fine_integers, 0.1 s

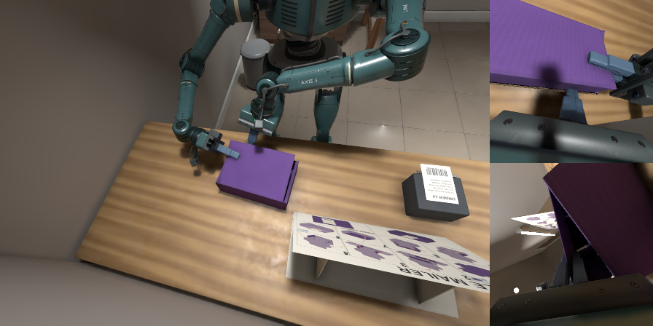R 492 -197 114, 33 94 -11, -41 4 -91, 8. L 436 -161 99, 35 -29 -89, -27 -94 20, 0. Base. Camera 829 -35 726, -45 -19 -88, -15 98 -13
49180,-19664,11429,-15600,6154,618,759,43627,-16058,9923,28112,-3352,5725,0,0,0,0

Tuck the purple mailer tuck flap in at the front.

49002,-19612,11130,-15639,6068,568,29,43644,-15888,9872,28115,-3312,5774,145,-1,0,1
